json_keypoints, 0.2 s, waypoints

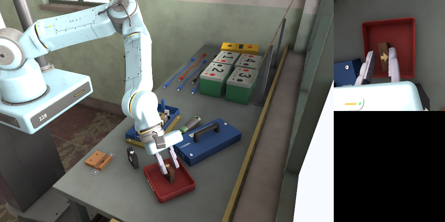R 667 -59 47, 53 -31 -79, -50 -86 0, 28. Camera 916 -495 582, -39 73 -56, 89 45 -4
{"arm": {"points": [603.9, -21.9, 142.0, 679.6, -37.6, 47.2, 655.3, -79.5, 47.1]}}

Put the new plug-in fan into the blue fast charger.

{"arm": {"points": [601.5, -24.1, 163.6, 679.9, -35.8, 69.1, 652.0, -84.8, 68.9]}}
